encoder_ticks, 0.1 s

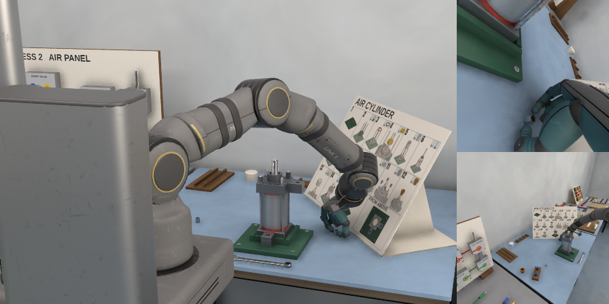R joints 26 69 -10 63 63 50 -124, 578 -205 800, 13 -11 -99, 66 75 0, 12, tips 15 22 91, 15 57 92, 6 36 62. Torso joints 582. Base. Camera -850 -480 1414, 90 34 -27, 35 -94 -2
2349,2834,1936,2762,2766,2614,634,12,15,22,91,15,57,92,6,36,62,582,0,0,2048

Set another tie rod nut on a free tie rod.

2349,2835,1936,2761,2765,2614,635,7,15,26,91,15,53,92,6,36,62,582,0,0,2048
